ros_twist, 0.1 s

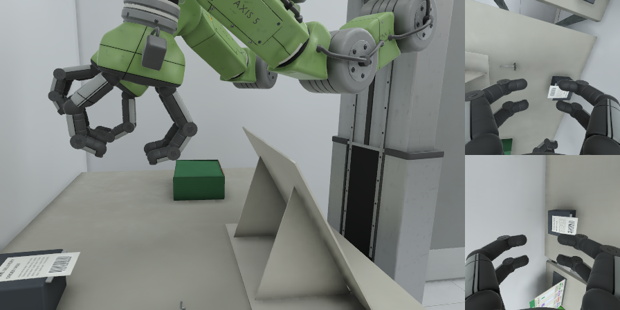R 609 96 299, 64 -9 -77, -76 11 -64, 43, tips 18 -30 131, 18 29 130, -18 30 131, -18 -30 131. L 549 286 280, 20 -8 -98, 98 -1 21, 44, tips 18 30 130, 18 -30 130, -18 -29 130, -18 30 131. Base. Camera 569 698 364, -35 -92 -20, -94 35 1

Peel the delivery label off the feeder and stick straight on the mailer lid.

right_twist: {linear: {x: 0.000, y: 0.000, z: 0.000}, angular: {x: 0.00, y: 0.00, z: 0.00}}
right_gripper: {position: 0.043}
right_thumb: {thumb_x: 0.000, thumb_y: 0.000, thumb_z: 0.000}
right_index: {index_x: 0.000, index_y: 0.000, index_z: 0.000}
right_middle: {middle_x: 0.000, middle_y: 0.000, middle_z: 0.000}
right_ring: {ring_x: 0.000, ring_y: 0.000, ring_z: 0.000}
left_twist: {linear: {x: -0.003, y: 0.001, z: 0.001}, angular: {x: 0.00, y: 0.00, z: 0.00}}
left_gripper: {position: 0.044}
left_thumb: {thumb_x: 0.000, thumb_y: 0.000, thumb_z: 0.000}
left_index: {index_x: 0.000, index_y: 0.000, index_z: 0.000}
left_middle: {middle_x: 0.000, middle_y: 0.000, middle_z: 0.000}
left_ring: {ring_x: 0.000, ring_y: 0.000, ring_z: 0.000}
cmd_vel: {linear: {x: 0.056, y: 0.093}, angular: {z: 0.04}}
